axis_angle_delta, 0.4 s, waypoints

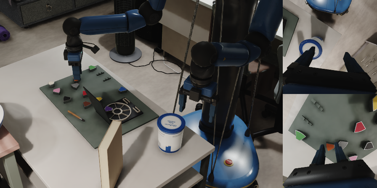R 373 -490 47, 0 0 -100, 86 50 0, 33. L 488 95 168, 0 0 -100, 0 100 0, 94. Base. Camera 1441 424 1004, -69 -39 -61, -50 87 1

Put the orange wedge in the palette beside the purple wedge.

right position: -0.1 0.1 -1.6; rotation: 0.08 0.31 0.95 0.1
left position: 0.0 0.0 0.0
base: 0.0 0.0 0.0
